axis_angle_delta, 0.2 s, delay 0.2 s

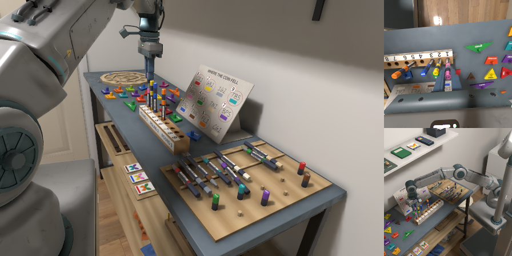R 365 605 168, -1 1 -100, -18 98 1, 13. Base. Camera 202 -280 391, 33 84 -43, 94 -33 7

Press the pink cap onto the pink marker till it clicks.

position: -0.1 0.0 -2.3; gripper: 0.0
base: 0.0 0.0 0.0
